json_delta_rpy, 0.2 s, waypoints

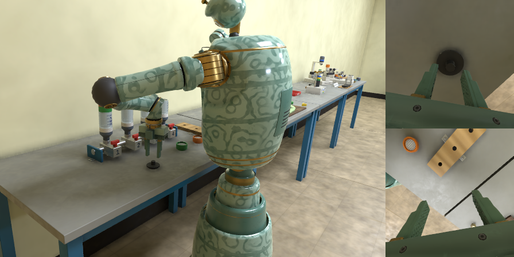R 318 -400 318, 0 0 -100, 74 -68 0, 73. L 328 164 60, 0 0 -100, -98 -19 0, 40. Base. Camera -330 1117 542, 43 -85 -30, -88 -47 5

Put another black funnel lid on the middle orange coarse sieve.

{"right": {"position": {"x": -0.1, "y": 0.0, "z": 0.1}}, "left": {"position": {"x": -0.5, "y": 1.0, "z": -16.4}}, "base": {"forward": 0.1, "left": -0.1, "turn_left": 0.0}}
